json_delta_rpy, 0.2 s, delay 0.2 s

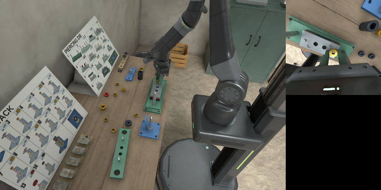R 365 -182 69, 0 0 -100, 42 -91 0, 27. Base. Camera 381 665 775, 6 -71 -70, -99 -14 6

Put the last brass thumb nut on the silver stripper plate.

{"arm": {"position": {"x": -0.1, "y": 0.4, "z": 0.7}, "grip": 0.38}}
